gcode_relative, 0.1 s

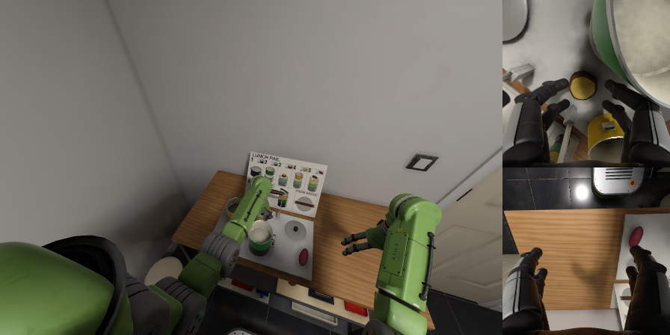R 467 -294 218, 0 0 -100, 0 100 0, 126, tips 18 -74 147, 18 74 147, -18 74 147, -18 -74 147. L 586 127 62, 0 0 -100, -75 66 0, 52, tips 19 34 147, 18 -34 147, -18 -34 147, -18 34 147. Base. Camera 115 24 829, 72 22 -65, 29 -96 0

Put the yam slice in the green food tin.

T2 G91 G1 X1.0 Y-1.4 Z-7.7 A0.0 B0.0 C0.0 S52.8
